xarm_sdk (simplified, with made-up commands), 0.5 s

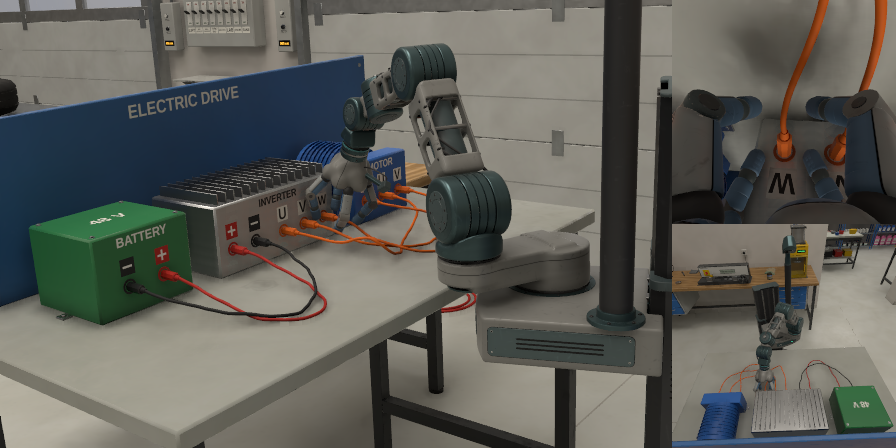R 555 -265 911, 36 -21 -91, 86 45 24, 70, tips 0 -44 158, 44 0 157, 0 45 158, -45 0 158. Base. Camera -110 1549 1431, 33 -90 -27, -94 -33 -6
arm.set_servo_cartesian([554.7, -265.2, 911.2, 165.1, 19.8, 112.2])
arm.set_gripper_position(371)
arm.move_thumb(0.0, -44.1, 157.5)
arm.move_index(43.9, 0.0, 157.4)
arm.move_middle(0.0, 44.8, 157.5)
arm.move_ring(-44.9, 0.0, 157.7)
base.move(0.0, 0.0, 0.0)

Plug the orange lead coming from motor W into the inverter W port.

arm.set_servo_cartesian([502.9, -245.6, 981.1, 166.4, 18.4, 112.0])
arm.set_gripper_position(374)
arm.move_thumb(0.0, -44.9, 157.4)
arm.move_index(44.9, 0.0, 157.4)
arm.move_middle(0.0, 45.5, 157.4)
arm.move_ring(-44.3, 0.0, 157.5)
